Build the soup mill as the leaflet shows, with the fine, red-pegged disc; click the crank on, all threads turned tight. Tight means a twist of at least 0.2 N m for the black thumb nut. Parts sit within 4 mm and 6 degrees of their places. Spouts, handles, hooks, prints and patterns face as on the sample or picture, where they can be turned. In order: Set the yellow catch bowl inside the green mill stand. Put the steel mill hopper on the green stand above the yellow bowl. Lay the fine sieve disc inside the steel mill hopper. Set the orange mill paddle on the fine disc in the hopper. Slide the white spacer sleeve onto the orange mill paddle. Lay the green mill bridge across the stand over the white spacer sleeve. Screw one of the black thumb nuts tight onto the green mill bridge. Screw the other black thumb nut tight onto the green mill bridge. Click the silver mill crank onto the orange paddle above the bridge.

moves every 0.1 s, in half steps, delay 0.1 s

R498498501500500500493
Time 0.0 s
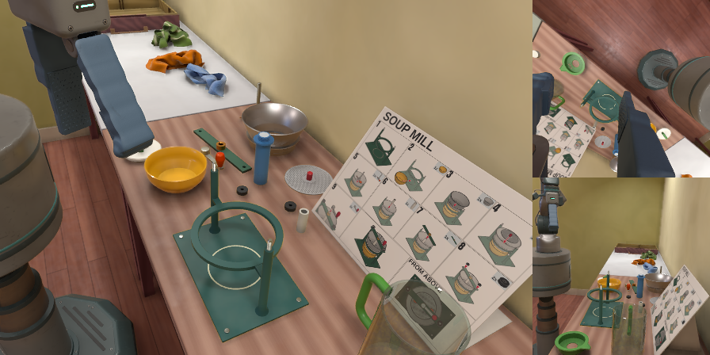C537 R454555338500600500421500561090e381461391

R502506512498500494500
R509518531494498487479
R517534556490496480500
R524550572487496472486
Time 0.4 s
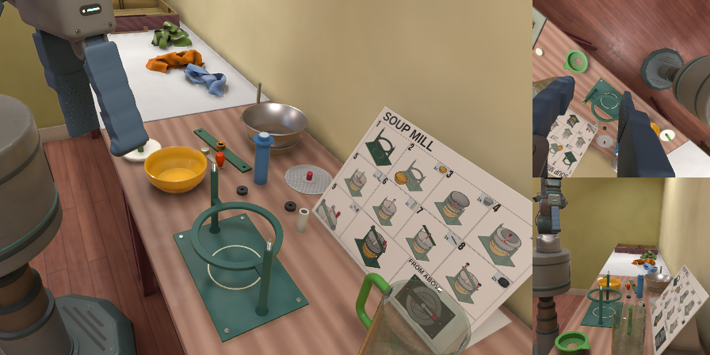C537 R456559344507600496420508560069e378459395

R529560581488496468500
R530564585490496467485
R530564585493496469500
R528564586494496473486
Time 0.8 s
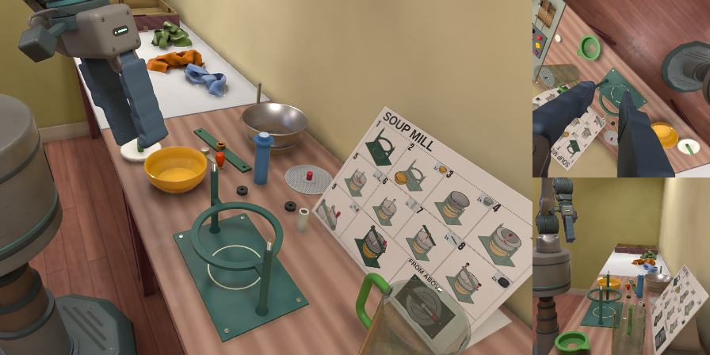C537 R462572361529595489423530556040e373458402

R529564587497494478500
R527564590501494481500
R525562591505492488500
R523560596507492496500
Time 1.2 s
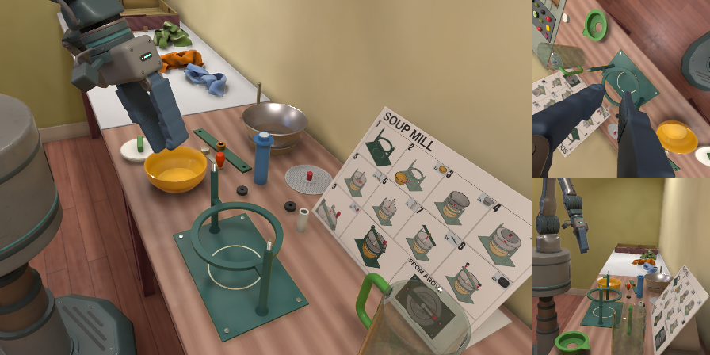C537 R468586379541590489425540553027e379459404

R520556601509492503500
R517550606511490507500
R513544607511488509500
R510542610512488513500
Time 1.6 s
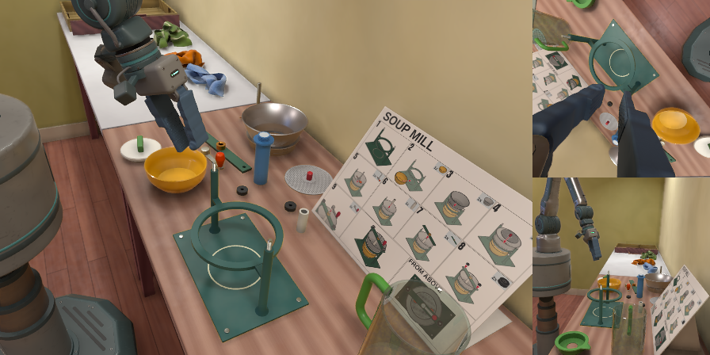C537 R472596397539592496421535551027e387461406

R507548606513488521500
R503558601513488528500
R498566590510490534500
R495570581509492537500
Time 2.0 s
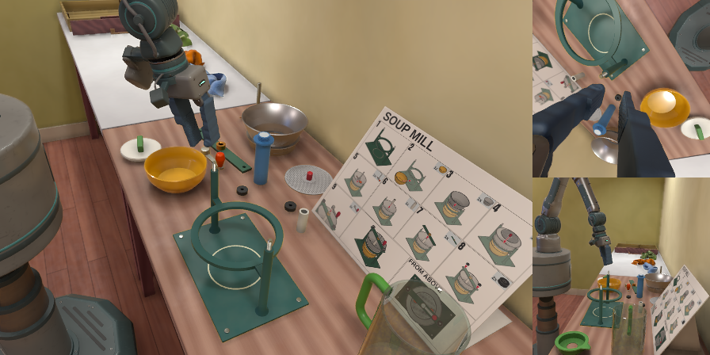C537 R473607418523597505413518546027e400466411

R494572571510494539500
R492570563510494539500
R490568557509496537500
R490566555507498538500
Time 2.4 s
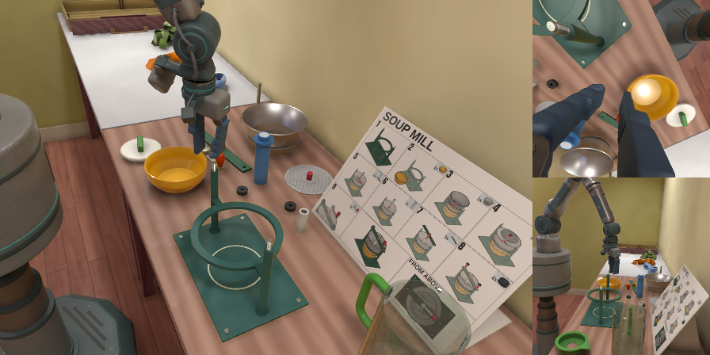C537 R472623433492599512410488543027e423482419

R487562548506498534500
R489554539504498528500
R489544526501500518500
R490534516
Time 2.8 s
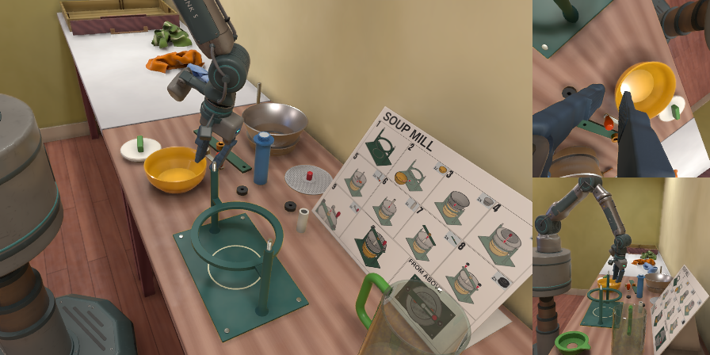C537 R470635442472595513415469542027e435496423

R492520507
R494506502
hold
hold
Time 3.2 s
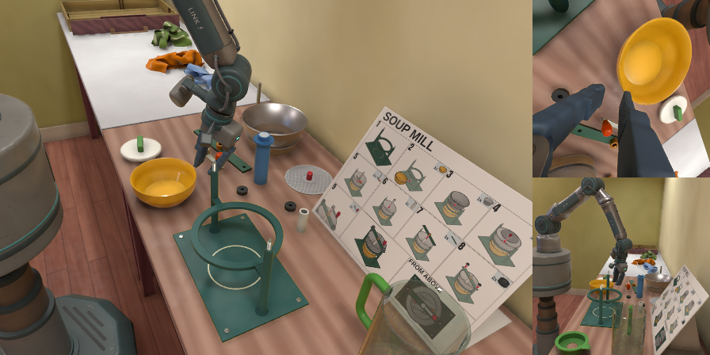C537 R469638443471595513415468542027e436498424

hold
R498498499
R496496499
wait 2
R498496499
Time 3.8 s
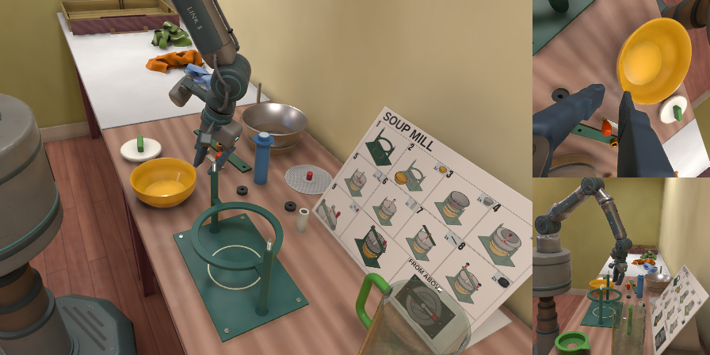C537 R469638442471595514415468542027e436498424

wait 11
R493494490500484500500
R490492480499466498500
R487494472502452499500
R485498471500450500500
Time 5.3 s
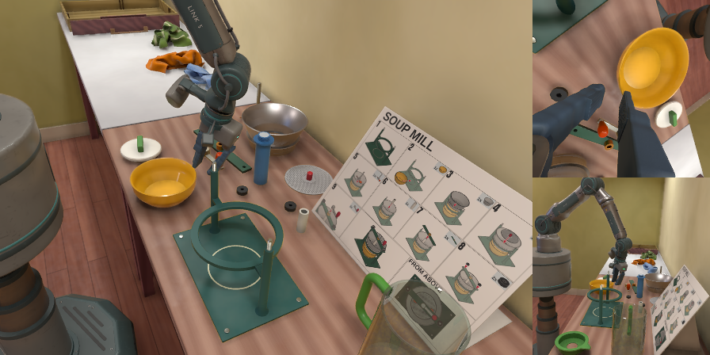C537 R468638440470595510411469532027e436497424

R486502475501460502500
R491502484498474501500
R495500491498486501500
hold
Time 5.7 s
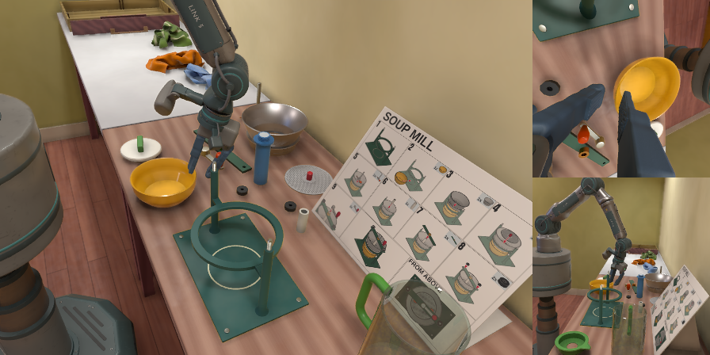C537 R466638435468595501405468504027e436497425

R496498501500500500500
hold
hold
hold
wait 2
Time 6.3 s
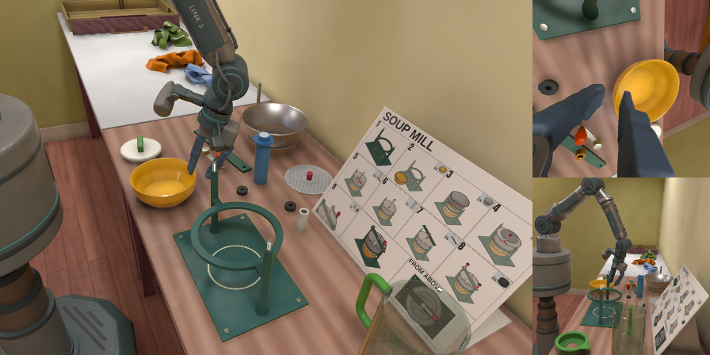C537 R466638435468595501405468503027e436498425

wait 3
R492514500
R485534500
R481550499
R483552499
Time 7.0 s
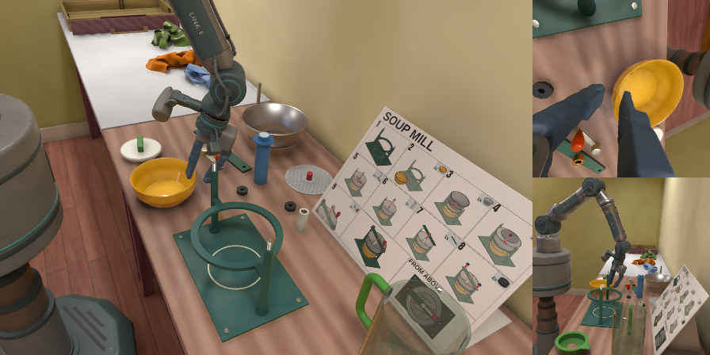C537 R464644435468595501405468503027e439501425

R489542499
R496528499
R500512500
hold
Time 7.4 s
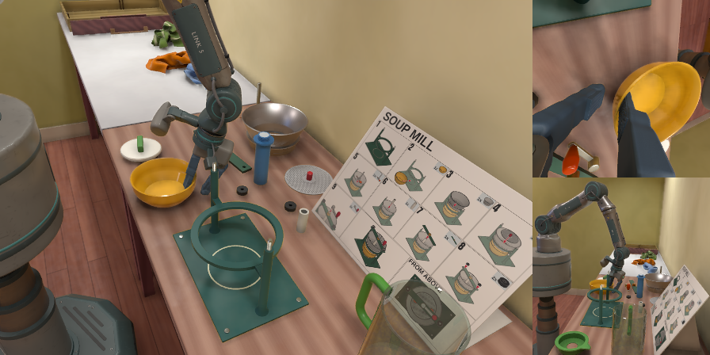C537 R463651435468595501405468503027e442506426

hold
R498498499500500500473
hold
hold
hold
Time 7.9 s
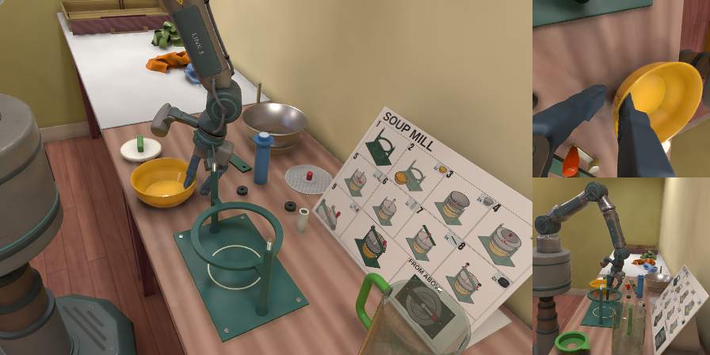C537 R463652435468595501405468503009e442506426

hold
hold
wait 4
R498494501
hold
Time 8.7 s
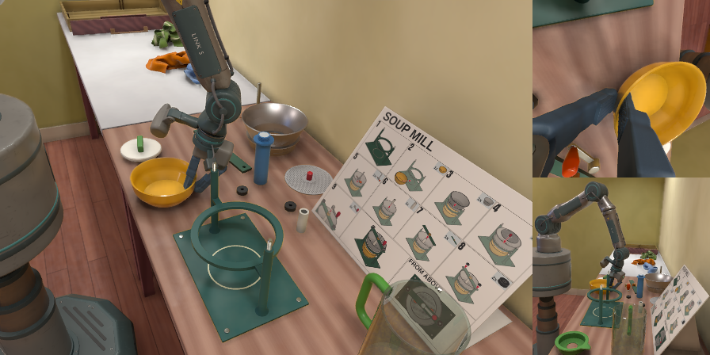C537 R463652435468595501405468503008e441506426

hold
hold
R487476498500504500500
R471460494500510500500
R443462484501526496500
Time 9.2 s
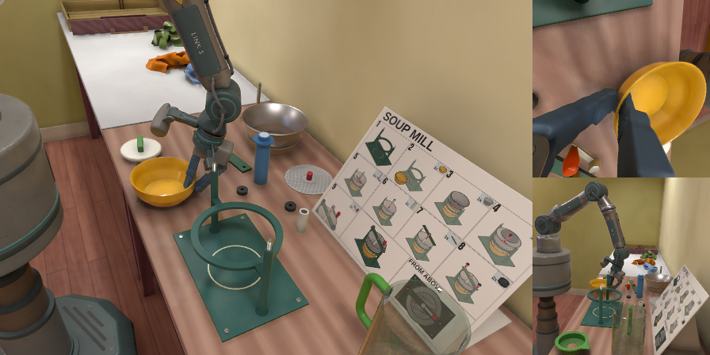C537 R462649435469595502405469505008e439502425

R420478470500544494500
R417486446500560494500
R431486425499568496500
R449488409497574497500
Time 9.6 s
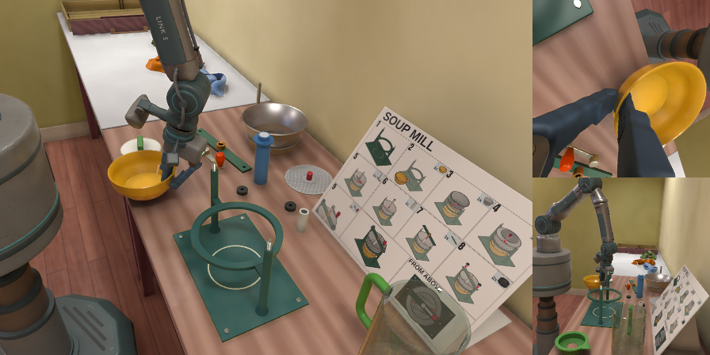C537 R448645427477597511411474537008e433492414

R462488403494576500500
R468486401494578500500
R472486400494580502500
R472488400496580501500
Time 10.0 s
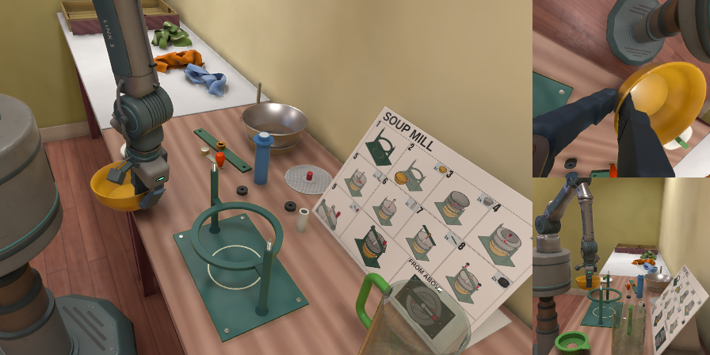C537 R441643407487597518444478580008e428488396

R474488401496580501500
R476488401499580502500
R479488402501580502500
R481488401502578501500
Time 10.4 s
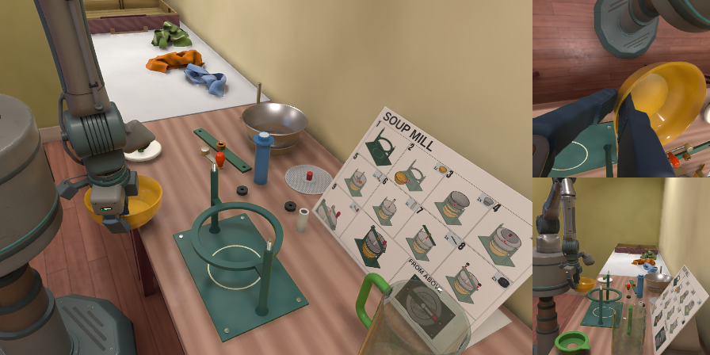C537 R436641386498598521498478598008e419485378

R481488401502576499500
R489488401503576497500
R499488400505574494500
R524490405506568492500
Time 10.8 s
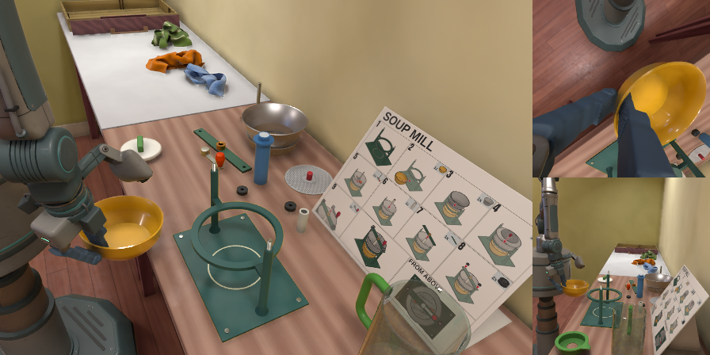C537 R434639366511597521550476583008e409485364

R545494413505560490500
R555508433505546490500
R551520453504530493500
R533526478503514495500
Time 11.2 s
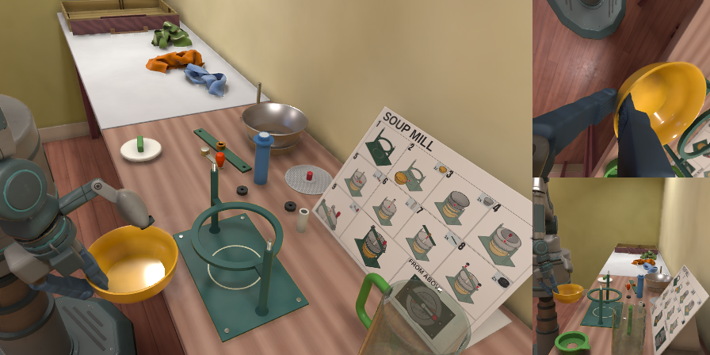C537 R443641349524595519577470556008e408489356

R515522493
R502512501
hold
hold
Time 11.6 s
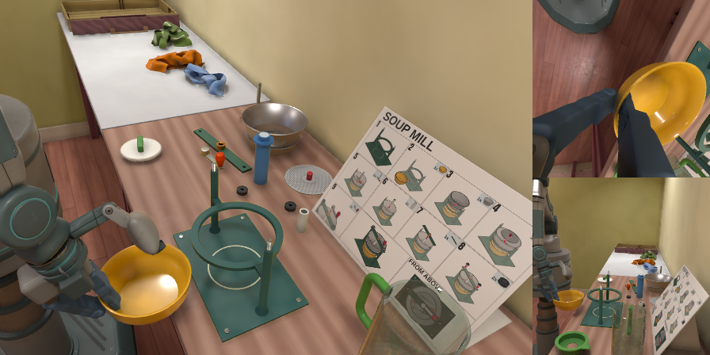C537 R446645347526595518579468553008e410493354

hold
hold
hold
R501498502
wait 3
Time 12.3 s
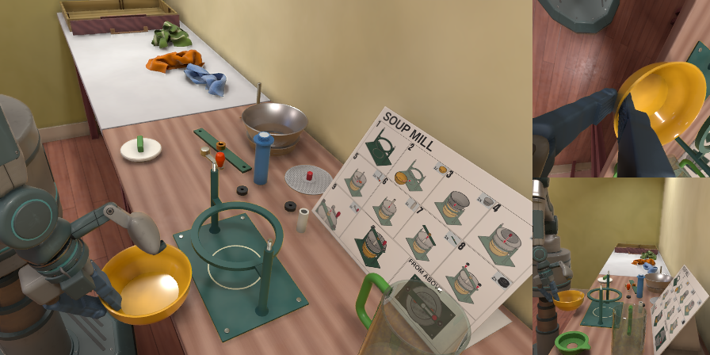C537 R446645347526595518578469553008e410493354

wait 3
R519500513500500500500
R539504526498500501500
R557506537497500503500
R565506543
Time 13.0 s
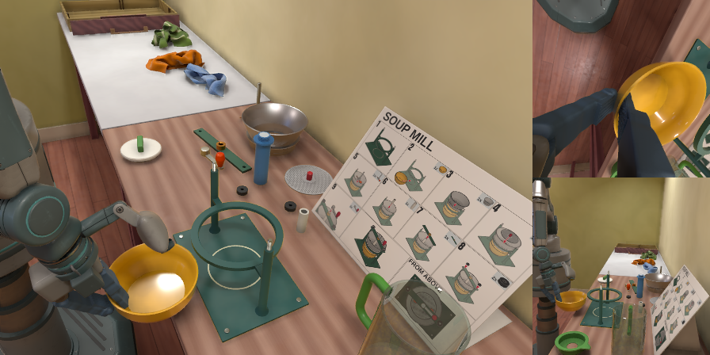C537 R450646350525595517579470553008e413494357

R568504546500498500500
R566504547
R563504542
R555506538
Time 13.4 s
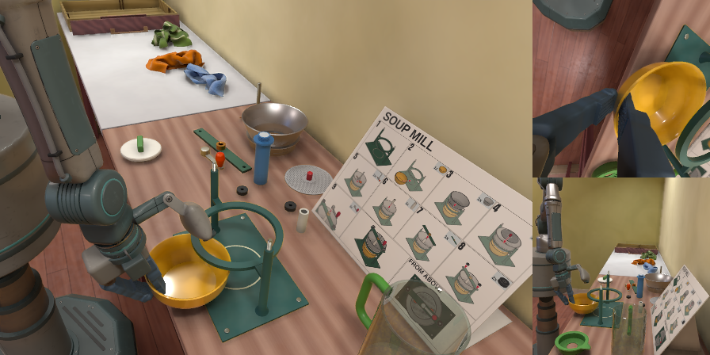C537 R464648359523596516579472555008e423496365

R547504532
R537502526
R526500517
R516500512
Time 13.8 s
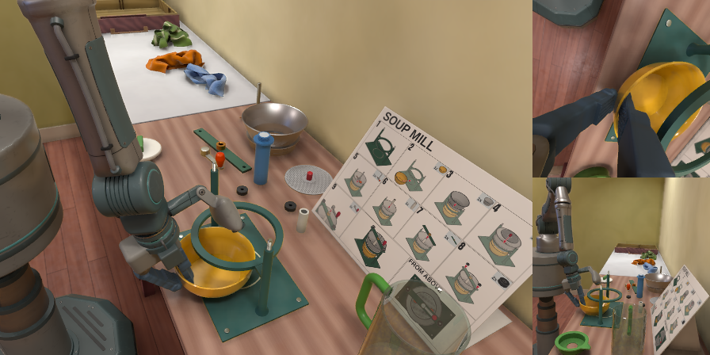C537 R475650367523596516579472555008e429500372

hold
R501496502
hold
hold
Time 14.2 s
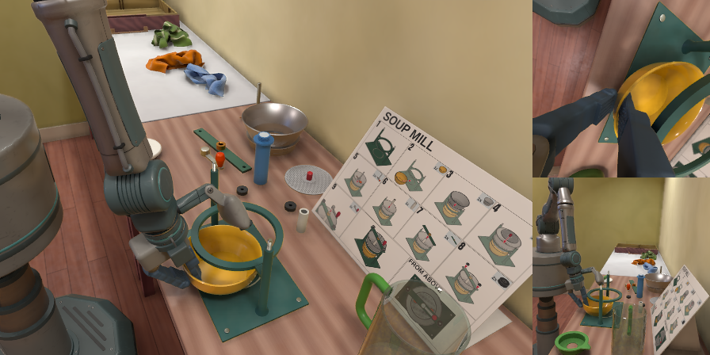C537 R477650368523596516579472554008e430500372

hold
hold
R496496499
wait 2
R498496499
hold
